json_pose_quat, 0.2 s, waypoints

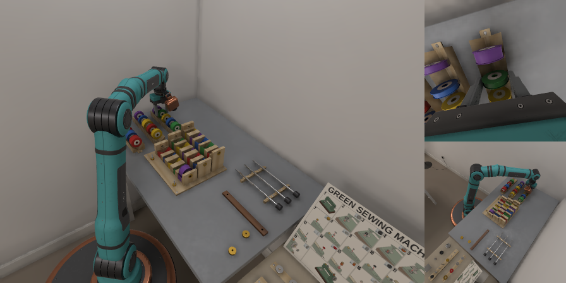R 332 681 55, 0 0 -100, 92 39 0, 55. Camera 246 -585 811, 24 76 -61, 96 -26 6
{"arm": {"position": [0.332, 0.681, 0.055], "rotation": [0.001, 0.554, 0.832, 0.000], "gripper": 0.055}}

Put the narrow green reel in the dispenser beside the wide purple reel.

{"arm": {"position": [0.337, 0.659, 0.125], "rotation": [0.002, 0.554, 0.832, 0.001], "gripper": 0.045}}
